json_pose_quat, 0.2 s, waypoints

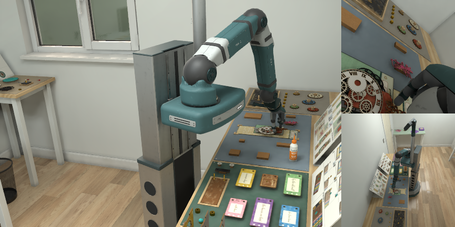R 109 559 43, 3 2 -100, 7 100 2, 27, tips 15 17 125, 15 74 126, 6 43 70. Base. Camera 785 -1010 807, -61 70 -37, 77 63 -6
{"arm": {"position": [0.109, 0.559, 0.043], "rotation": [0.015, 0.037, 0.999, 0.011], "gripper": 0.027, "thumb": [0.015, 0.017, 0.125], "index": [0.015, 0.074, 0.126], "middle": [0.006, 0.043, 0.070]}, "base": [0.000, 0.000, 0.000]}

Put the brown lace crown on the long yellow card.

{"arm": {"position": [0.131, 0.585, 0.041], "rotation": [0.028, 0.037, 0.999, 0.011], "gripper": 0.023, "thumb": [0.015, 0.019, 0.125], "index": [0.015, 0.071, 0.125], "middle": [0.006, 0.043, 0.071]}}
